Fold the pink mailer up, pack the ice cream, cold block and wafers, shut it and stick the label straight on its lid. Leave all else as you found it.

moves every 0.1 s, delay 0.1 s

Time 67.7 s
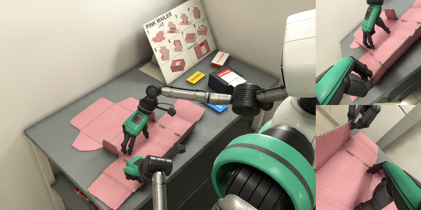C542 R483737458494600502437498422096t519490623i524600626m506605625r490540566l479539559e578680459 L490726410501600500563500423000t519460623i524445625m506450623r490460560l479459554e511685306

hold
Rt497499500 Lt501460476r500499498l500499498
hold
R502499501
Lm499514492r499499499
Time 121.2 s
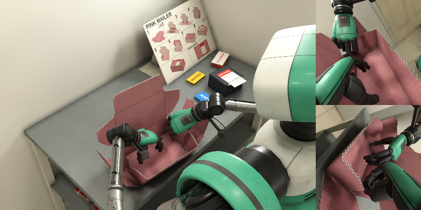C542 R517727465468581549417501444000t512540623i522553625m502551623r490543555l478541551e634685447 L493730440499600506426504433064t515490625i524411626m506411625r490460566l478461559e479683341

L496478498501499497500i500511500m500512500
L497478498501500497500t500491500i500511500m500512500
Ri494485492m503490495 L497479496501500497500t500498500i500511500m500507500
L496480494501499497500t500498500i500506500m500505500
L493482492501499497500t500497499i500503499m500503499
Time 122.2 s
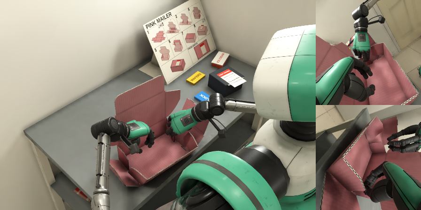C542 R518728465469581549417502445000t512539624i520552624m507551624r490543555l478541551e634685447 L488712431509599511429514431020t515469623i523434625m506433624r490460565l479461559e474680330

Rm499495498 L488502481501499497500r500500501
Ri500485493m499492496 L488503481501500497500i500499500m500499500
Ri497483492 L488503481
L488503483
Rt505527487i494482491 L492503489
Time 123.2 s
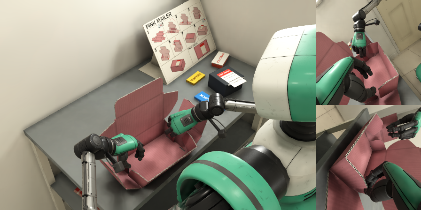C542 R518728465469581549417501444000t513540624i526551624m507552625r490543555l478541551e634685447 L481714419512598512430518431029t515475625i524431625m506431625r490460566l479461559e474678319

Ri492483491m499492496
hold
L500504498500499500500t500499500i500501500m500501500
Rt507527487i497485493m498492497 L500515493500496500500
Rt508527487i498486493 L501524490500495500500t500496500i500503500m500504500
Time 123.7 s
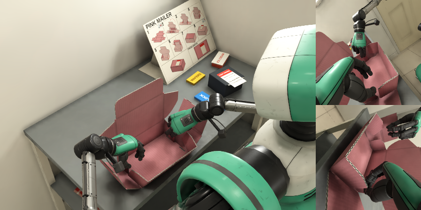C542 R518728465469582549417501444000t512540623i522552624m508553625r490543555l478541551e634685447 L482715418512598512431517430028t515475625i524432625m506432625r490460566l479461559e474678317

Ri500487494m498491496 L501526493t500494499i500501500m500502500
Ri502488495m499490495 L501521498t500499500m500501500
Ri497485493 L501514502t500496500i500504500m500505500
Ri495484492 L502507503
Ri497485493 Li500504500
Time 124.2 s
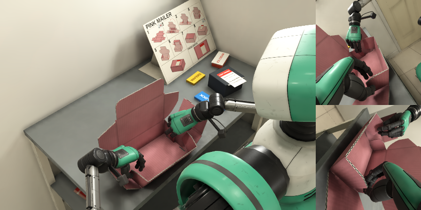C542 R518728465469582549417501444000t513540623i520552625m507553625r490543555l478541551e634685447 L482725416512598513433518428020t515470624i524435625m506436625r490460566l479461559e477681315

Rt509526488i502488495 Lt500495499m500502499
Ri500487494 L500499501t501487496i499506499m500506498r500500497l500499498
Ri498486493 Lt502479493i498509497m499509496l501500497
Lt502476490i498512496m499512495r500500497l501500497
Lr500500497l501499498
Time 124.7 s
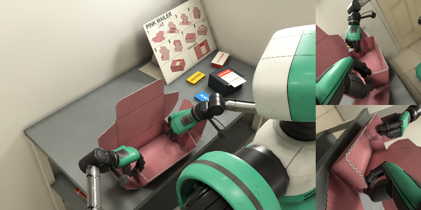C542 R517728465469582549417502444000t514540623i523552625m507553625r490543555l478541551e634685447 L483725417512598513433518428000t516457622i522443624m506443624r490460563l479461557e477681315

Lt502483492i499508497m500511495r500500497l501500498
L498502506497500497500l500500498
L497505512494500495500t502483492i499508497m500512495r500500497l500500498
L496507514492500493500t502482492i499509497l500500498
L495508512491500493500m498513494r500499497l500499498
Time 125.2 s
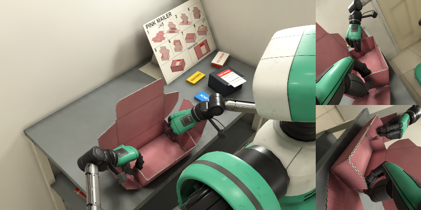C542 R517728465469582549417502444000t514540623i522552625m507553625r490543555l478541551e634685447 L482726419516598508434517427000t516457621i523445623m507443624r490460559l479460554e476682322

L494508510490500492500
Ri498486494m498489495 L494508508489500491500
L495506507489500491500t503481491i499507497r499499499l500499499
L497505505489500491500
L499504503492500494500
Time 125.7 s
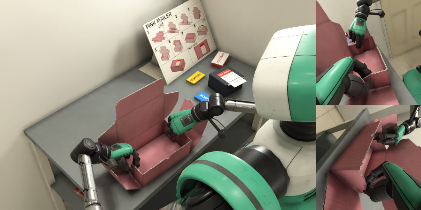C542 R517728465469581549417502444000t514540623i522552625m507553625r490543555l478541551e634685447 L479729422531595491436514424000t515457622i523446623m504443625r490459557l478459552e476681335

Rm498488494 Lm501513493r500499499l500499499
L499505501
hold
Rm501487493 Lt503479491m499514493r500499500
R500507503t505516494i499492497m501492496
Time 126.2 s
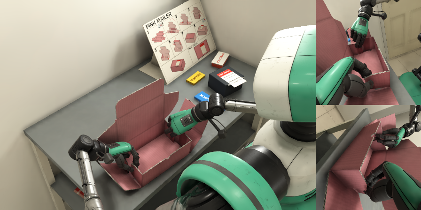C542 R518728465469582549417502444000t513540623i521552625m504553625r490543555l478541551e634685447 L480728423534593488436513424000t516458622i523446623m507444625r490458556l478458550e476681337

Rt501503499i500499499m500499499
Rt499499500i500501500m497501500
Rt500499500i500502500m499502500
Rt500498500i500502500m499502500
Rt501498500i500502500m499502500
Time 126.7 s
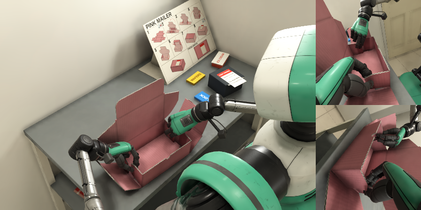C542 R518729465469582549417502444001t513538624i522555625m505555626r490543555l478541551e634686447 L479728423534593488436513424000t516458623i523446623m508444625r490457556l479458550e476681337

Rt501493500i500507500m499508500r500498502l500499501 Lt503478490i498507498m497514492
Rt502491500i501507500m501507500r500499504l500499503
Rt502491501r500498507l501498506
Ri502502501m502502500r500499506l500500504
Rt501500501m501500500r500499503l500500502
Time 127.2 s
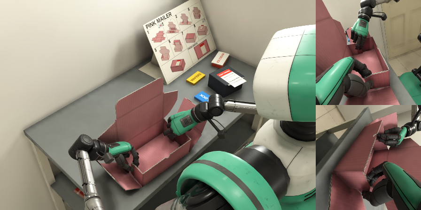C542 R518730466470582549417502445019t515529624i522562625m505563626r490541561l478540555e634686447 L480728423534593487436513424000t516457623i522445624m507444625r490457556l479458550e476681337

Rt500502500i501500500r500500502l500500502
Rt500503500r500500502
hold
Rr500500502l500500502
hold
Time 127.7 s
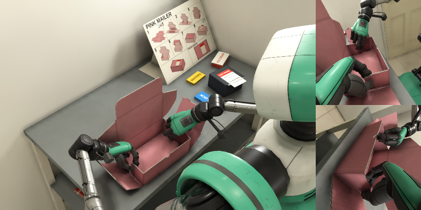C542 R518730466470582549417502445017t515530625i524562625m506563625r490541565l478540558e634686447 L480728423534593487436513424000t516457623i522445624m507444625r490457556l479458550e476681337

Rl501500501
Rr500499501
R500500500l501499501
hold
Lm498515492
hold
R499501500
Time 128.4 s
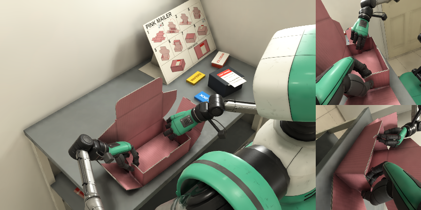C542 R518730465470582549417502445017t515530625i524562625m506563625r490540566l479539560e634686447 L480728423534593487436513424000t516458623i522445624m504444625r490457556l479458550e476681337

hold
hold
Lt504478489m504511493
Ri500501500
R499496501t500496500i500505500m500504500
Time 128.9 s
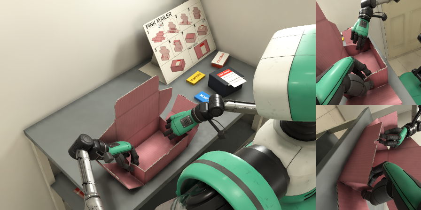C542 R518730465470582549417502445017t515530625i524562625m506563625r490540566l479539560e634686447 L479728423534593487436513424000t516458623i522445624m504446624r490457556l478458550e476681337

R499489501
R500474501498500500500i500503500 Lt501479490i499509496m499512493
R502459501495498501500t500500499i500499500m501500500
R507451508489495502500t500495500i500504500m500505500
R512452517482492502500t500493500i500508500m500508500e508475519
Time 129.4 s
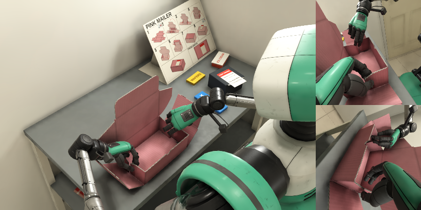C542 R518718465468584544418499443024t515527624i524566625m506566625r490540566l479539560e636680452 L479728423534593487436513424000t517457623i523445624m507446624r490457556l479458550e476681337

R517455529477490503500e505478516
R520459536475489504500
R525470541474489505500i500501500
R529482544474488505500
R533497544475488505500
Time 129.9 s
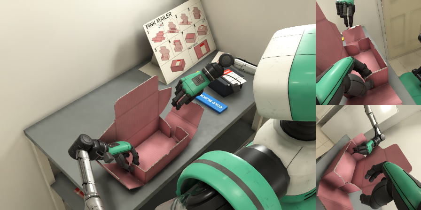C542 R528699479459591503430470436039t515520625i524574625m506574626r490540566l479539560e635673458 L479728423534593487436513424000t517457623i523445624m507446624r490457556l479458550e476681337

R534508543476489505500
R529518535478491504500
R519523524482492503500
R511527515485493502500
R508528511488494501500
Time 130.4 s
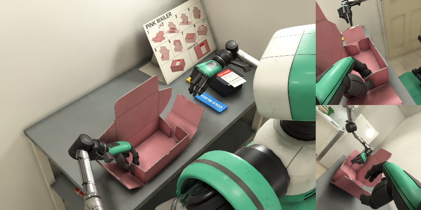C542 R542705495454581463444442441039t515520625i524574625m506574626r490540566l479539560e618673462 L479728423534593487437513424000t517457623i523445624m507446624r490457556l479458550e476681337

R505527506492496500500
R501525502
R499525500
R498525500
R496522497500500500500
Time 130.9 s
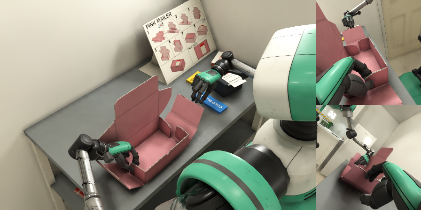C542 R544717496455576453447435445039t515520625i524574625m506574626r490540566l479539560e603668464 L479728423534593487436513424000t517457623i523445624m507446624r490457556l479458550e476681337

R489513491499500501500
R484505484498499501500
R481501481497500502500
R480499479497500502500
R477496477498500502500
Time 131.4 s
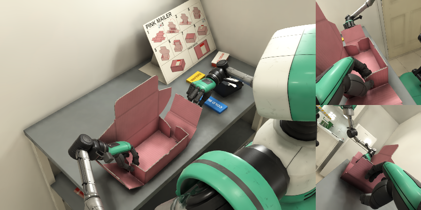C542 R537721490454574451449433447039t515520625i524574625m506574626r490540566l479539560e604675460 L479728423534593487436513424000t517457623i523445624m507446624r490457556l479458550e476681337

R475493475498500502500
R475493476e511514490 Lt500479490m498511494
R476496476500500500500e509511492
R477500477502500498500m501503500e505510491
R478502478503500497500m501503500e502510490 Lt501478489i499507497m501513493
